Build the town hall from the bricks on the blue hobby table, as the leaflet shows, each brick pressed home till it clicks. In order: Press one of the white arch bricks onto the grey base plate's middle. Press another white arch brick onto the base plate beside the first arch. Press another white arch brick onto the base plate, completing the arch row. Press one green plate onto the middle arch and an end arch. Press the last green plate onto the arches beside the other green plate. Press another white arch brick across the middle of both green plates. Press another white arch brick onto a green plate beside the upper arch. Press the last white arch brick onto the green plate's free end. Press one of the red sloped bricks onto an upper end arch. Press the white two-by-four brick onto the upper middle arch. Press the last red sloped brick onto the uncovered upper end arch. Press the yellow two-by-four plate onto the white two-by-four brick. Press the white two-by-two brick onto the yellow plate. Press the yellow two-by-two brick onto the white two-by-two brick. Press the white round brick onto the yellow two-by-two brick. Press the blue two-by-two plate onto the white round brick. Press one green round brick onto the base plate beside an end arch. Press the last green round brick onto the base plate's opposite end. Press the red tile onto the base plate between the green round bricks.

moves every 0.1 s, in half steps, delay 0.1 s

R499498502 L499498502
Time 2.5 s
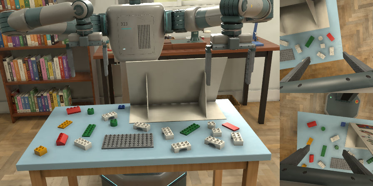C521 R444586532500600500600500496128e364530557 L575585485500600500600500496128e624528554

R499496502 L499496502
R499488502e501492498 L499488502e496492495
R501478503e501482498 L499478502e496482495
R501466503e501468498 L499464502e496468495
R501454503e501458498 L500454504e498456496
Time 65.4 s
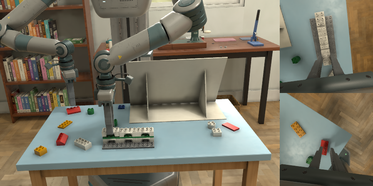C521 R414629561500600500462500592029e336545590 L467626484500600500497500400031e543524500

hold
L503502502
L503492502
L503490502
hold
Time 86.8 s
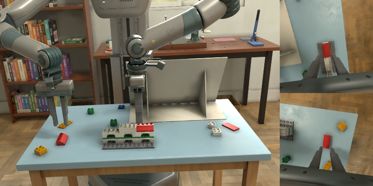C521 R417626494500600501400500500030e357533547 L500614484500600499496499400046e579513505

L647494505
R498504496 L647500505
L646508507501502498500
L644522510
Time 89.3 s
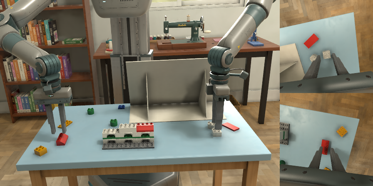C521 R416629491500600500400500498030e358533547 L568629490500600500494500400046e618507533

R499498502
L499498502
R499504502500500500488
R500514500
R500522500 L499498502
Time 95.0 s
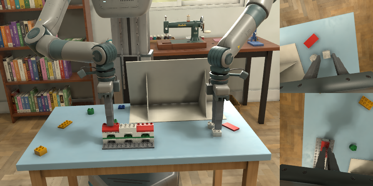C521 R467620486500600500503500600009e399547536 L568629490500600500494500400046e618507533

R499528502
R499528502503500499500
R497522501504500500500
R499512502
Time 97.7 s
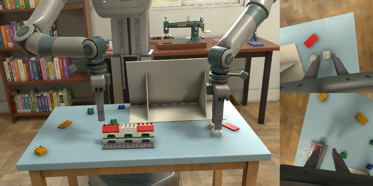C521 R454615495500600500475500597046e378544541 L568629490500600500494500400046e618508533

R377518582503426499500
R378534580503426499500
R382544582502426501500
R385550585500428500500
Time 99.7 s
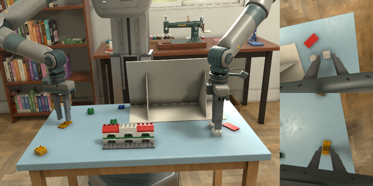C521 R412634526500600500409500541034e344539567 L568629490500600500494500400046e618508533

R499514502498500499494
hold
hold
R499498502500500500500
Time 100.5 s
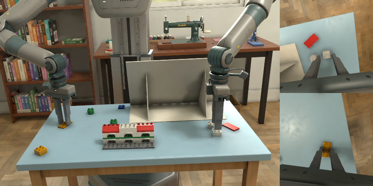C521 R412637525500600500409500541028e344540567 L568629490500600500494500400046e618508533

R499504502500500500472
hold
hold
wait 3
R498502503
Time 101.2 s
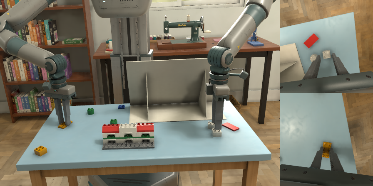C521 R412637525500600500409500541025e344540567 L568629490500600500494500400046e618508533

hold
R499500502
R504492500500496500500
R513482498500490500500
R535472489500474500500
R560468478500458500500
R586464466500438500500e558486421
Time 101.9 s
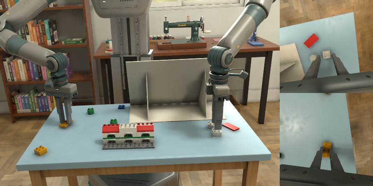C521 R416634524500600500405500530025e346539563 L568629490500600500494500400046e618508533

R604460456500426500500e574482405
R612454451500416500500e584474397
R617450447500414500500e590470398
R613444445500412500500e593462402
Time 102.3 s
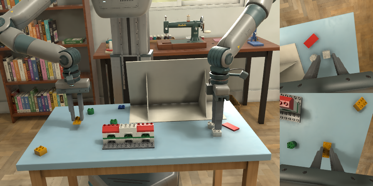C521 R433628516500600500401500488025e358536548 L568629490500600500494500400046e618508533

R608438442500412500500e595454406
R602434436498412499500
R598432431499412497500
R599438427499412497500
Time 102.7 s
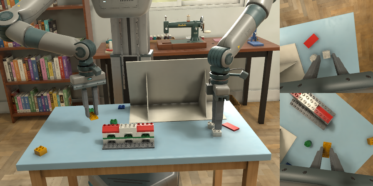C521 R450618506500600500417500444025e373529534 L568629490500600500494500400046e618508533

R599448422500412500500
R605466421498412499500
R608486423498412499500
R607504429498414499500
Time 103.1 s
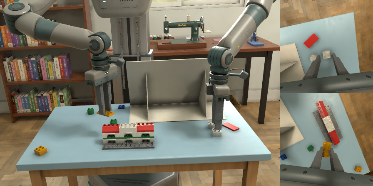C521 R466612494500600501452501412025e390522524 L568629490500600500494500400046e618508533

R602516436498420499500
R584522451498434499500
R564520464498448499500
R539514479498468499500
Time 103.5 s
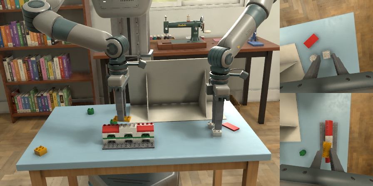C521 R481615484500600501489501401025e408522520 L568629490500600500494500400046e618508533

hold
hold
hold
hold
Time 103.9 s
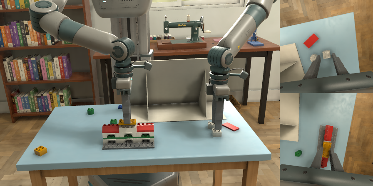C521 R483616483500600500497500400025e411522520 L568629490500600500494500400046e618508533

hold
R499502502
R501508503
R500512504
R500514504
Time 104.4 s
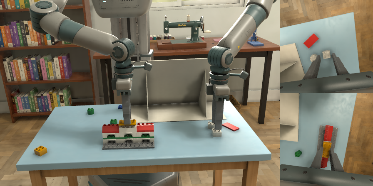C521 R483617483500600500496500400025e411523520 L568629490500600500494500400046e618508533

R498518503
R499522502
R499524502
R499530502
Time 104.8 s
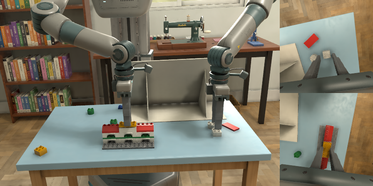C521 R483619483500600500496500400025e412524521 L568629490500600500494500400046e618507533

hold
hold
R498512503
R498502503
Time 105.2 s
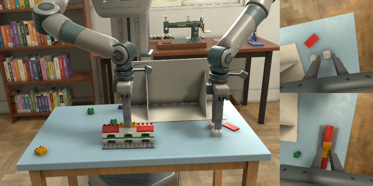C521 R483619483500600500496500400025e413524521 L568629490500600500494500400046e618508533

R498500503
hold
hold
hold
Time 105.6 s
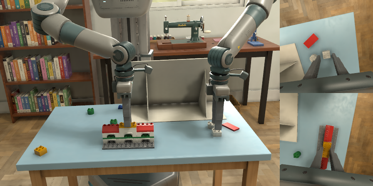C521 R483619483500600500496500400025e412524521 L568629490500600500494500400046e618508533

hold
hold
R499498502 L499516502500498500500
R499498502500500500510 L500532500
R499496502 L500540500
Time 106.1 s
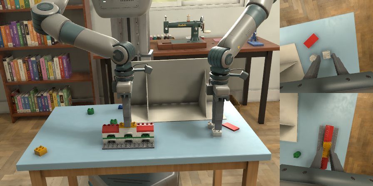C521 R483619483500600500497500400034e412524521 L568631490500600500495500400046e617509533

L500538500
L502524501
R498492503
R495478504
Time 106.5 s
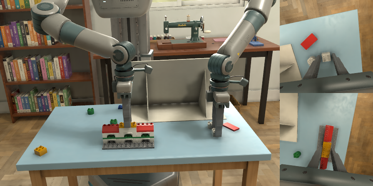C521 R483619483500600500496500400035e412524521 L568636490500600500495500400046e616511532

R491460504 L498498503500498500460
R473448502 L498498503500498500460
R450446502500500500511 L497498501500500500469
R418456504500504500500 L499498502
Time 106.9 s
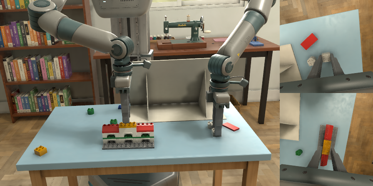C521 R480613483500600500497500400046e407520520 L568636490500600500495500400031e616511532

R393468503500510500500
R373488500500518500500
R367504496500526500500 L496496502
R367522487500530500500 L492486502
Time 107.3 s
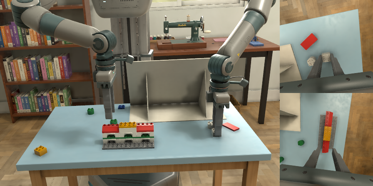C521 R463610483500600500489500401046e391517522 L568636490500600500495500400031e616512532

R370536479500532500500 L483474501
R371546473500532500500 L462464498
R372550471500532500500 L438458495
R372548471500532500500 L408450493e465492458
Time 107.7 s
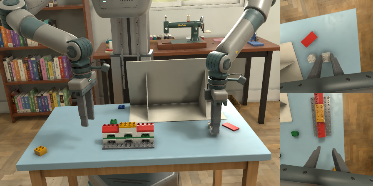C521 R443616479500600500472500404046e378519527 L564632489499600500495500400031e615510531

R370546472500532500500 L389444491
R368544474500532500500 L377438491
R367540475500532500500 L374436491
R373536478499530502500 L373436493500498500500
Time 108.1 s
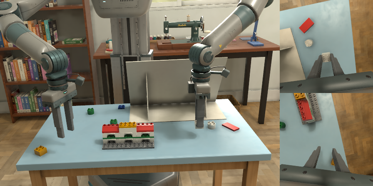C521 R422623474500600501455501411046e370522533 L546623487500600500495500400031e608509523

R381532484499528502500 L371436492
R400526488499522502500 L370440494e420494435
R424518491498518499500 L369444493
R452510494 L364454492
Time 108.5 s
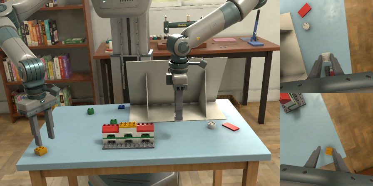C521 R406628472500600500444500417046e364524537 L526614486500600500496500400031e597509514

L363468494
R490500501499502502500 L361484493
L361498493e378520447
L363508494
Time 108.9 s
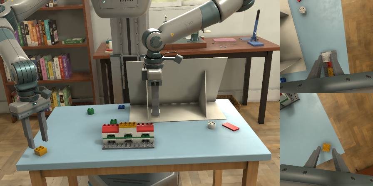C521 R403629471500600500442500419046e363524538 L504610484500600500496500400031e580511505

L372514495
L394516496
L420514496
L452510499
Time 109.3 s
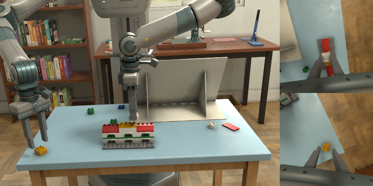C521 R402629471500600500442500419046e363524538 L486613483500600500496500400031e564514500

hold
hold
hold
hold
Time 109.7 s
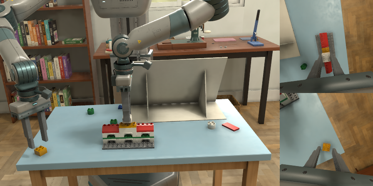C521 R402629471500600500442500419046e363524538 L483614483500600500496500400031e561515499

hold
hold
L502498501
hold
L503498502
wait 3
L499502502
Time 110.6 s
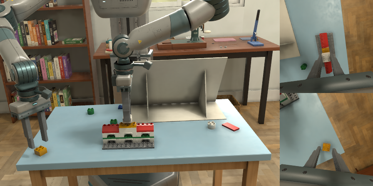C521 R402629471500600500442500419046e363524538 L483614483500600500496500400031e561515499

L499506502
L499512502
L501514503
L501518503
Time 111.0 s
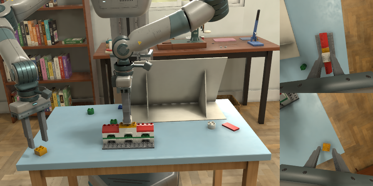C521 R402629471500600500442500419046e363524538 L483615483500600500496500400031e561516500

L501520503
L501520503
L501524503
L502522501
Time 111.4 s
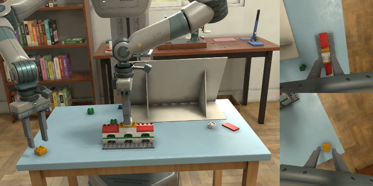C521 R403629471500600500442500419046e363524538 L483617483500600500496500400031e561517500

L501518503
L501510503
L501502503
L501500503
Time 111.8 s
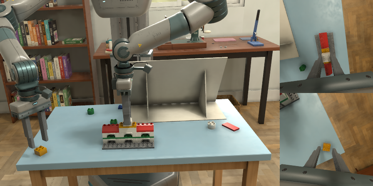C521 R403629471500600500442500419046e364524537 L483617483500600500496500400031e561518500

hold
hold
hold
hold
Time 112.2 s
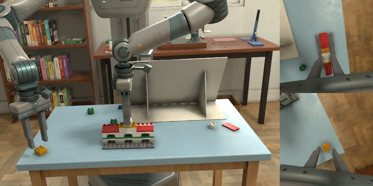C521 R402629471500600500442500419046e363524538 L483617483500600500496500400031e561517500

L501500503500498500500
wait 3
R502516501 L502500501500500500510
R504532500500498500500
R504542500 L502498501
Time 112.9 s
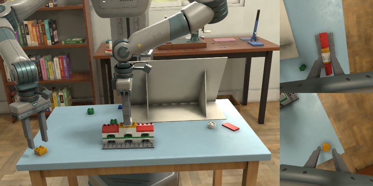C521 R403631471500600500442500419046e364525538 L483617483500600500496500400041e561518500

R504536500 L502492501
R503524499 L502472501e500480493
L505452503
L519436507
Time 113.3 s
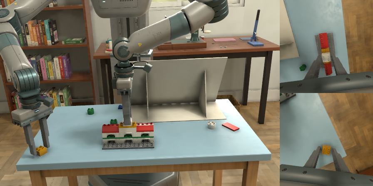C521 R403636471500600500442500418046e367528537 L484614483500600500496500400041e561515499

R501498503500500500460 L542432512500498500505
R501498503500500500460 L578440517
R501496503500500500469 L609454524500496500500
L631480531500494500500
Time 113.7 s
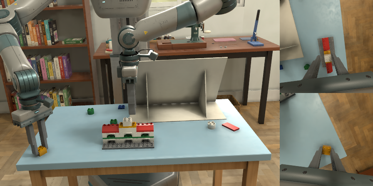C521 R403636471500600500442500418030e367528537 L493605485500600500497500400046e572509501

L638502535500494500500e619484551
L639526538501494498500
R501496503 L637542541501494498500
R505488503 L637550541501494498500
